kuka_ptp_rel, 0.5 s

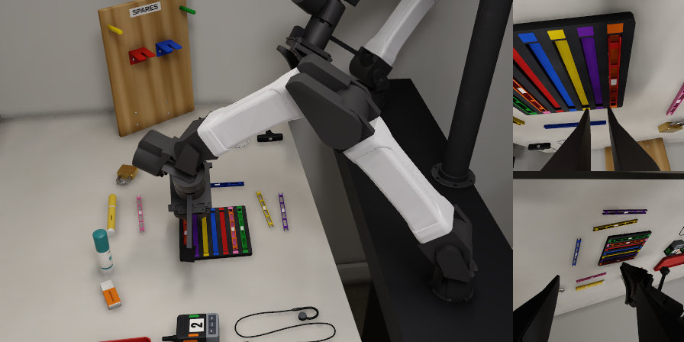R joints 25 -41 140 42 80 25, 238 -162 972, 49 43 -76, -17 90 40, 75. L joints 22 43 83 35 56 -59, 489 57 825, 3 -62 -78, 100 5 0, 18. Camera 416 927 1578, -5 -80 -59, -100 6 0

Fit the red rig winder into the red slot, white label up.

L: PTP_REL {A1 -0.79, A2 4.70, A3 -5.36, A4 1.52, A5 -0.62, A6 -1.02}
L: GRIP(17.6)
